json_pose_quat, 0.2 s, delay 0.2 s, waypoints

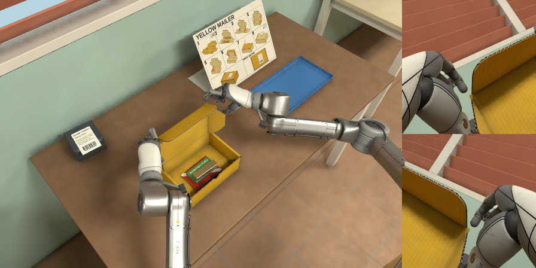R 833 -128 1005, 61 47 -64, 56 30 77, 30, tips 14 19 122, 16 83 124, 7 47 81, -11 44 71. L 835 119 1006, 61 -48 -63, -56 31 -77, 29, tips 15 -19 122, 16 -82 123, 7 -47 80, -11 -44 71. Base. Camera 263 456 1901, 44 -42 -79, -69 -73 0
{"right": {"position": [0.833, -0.128, 1.005], "rotation": [0.171, 0.441, 0.789, 0.391], "gripper": 0.030, "thumb": [0.014, 0.019, 0.122], "index": [0.016, 0.083, 0.124], "middle": [0.007, 0.047, 0.081], "ring": [-0.011, 0.044, 0.071]}, "left": {"position": [0.835, 0.119, 1.006], "rotation": [0.166, -0.434, 0.792, -0.396], "gripper": 0.029, "thumb": [0.015, -0.019, 0.122], "index": [0.016, -0.082, 0.123], "middle": [0.007, -0.047, 0.080], "ring": [-0.011, -0.044, 0.071]}, "base": [0.000, 0.000, 0.000]}

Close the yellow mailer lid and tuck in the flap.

{"right": {"position": [0.804, -0.112, 0.999], "rotation": [0.170, 0.442, 0.789, 0.391], "thumb": [0.015, 0.020, 0.122]}, "left": {"position": [0.808, 0.103, 1.000], "gripper": 0.030, "index": [0.017, -0.083, 0.124], "ring": [-0.011, -0.043, 0.070]}, "base": [-0.001, 0.000, 0.000]}
